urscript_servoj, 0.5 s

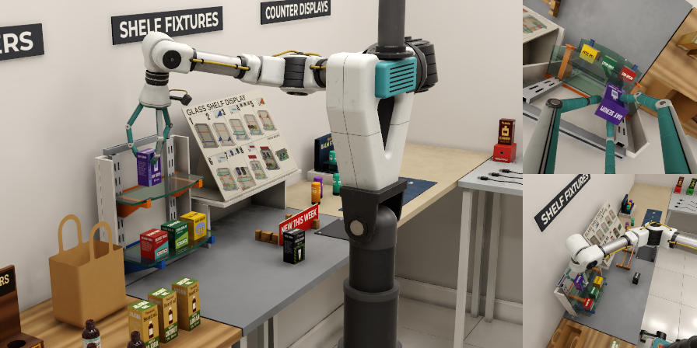R joints 80 19 -73 85 70 -97 -31, 691 -38 335, 18 1 -98, -4 100 0, 42, tips 0 -25 199, 24 15 199, -24 15 199. Torso joints 493. Base. Camera -739 1392 837, 57 -77 -27, -80 -59 -1
servoj([1.3924, 0.3388, -1.2785, 1.4788, 1.2157, -1.6939, -0.5416])
rq_move(194)
set_thumb([0.000, -0.025, 0.199])
set_index([0.024, 0.015, 0.199])
set_middle([-0.024, 0.015, 0.199])
set_torso([0.493])
set_base([0.000, 0.000, 0.0000])

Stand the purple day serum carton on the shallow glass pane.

servoj([1.3795, 0.3260, -1.2862, 1.4428, 1.1993, -1.6669, -0.5617])
rq_move(216)
set_thumb([0.000, -0.020, 0.198])
set_index([0.012, 0.011, 0.196])
set_middle([-0.013, 0.010, 0.196])
set_base([0.000, 0.000, 0.0002])
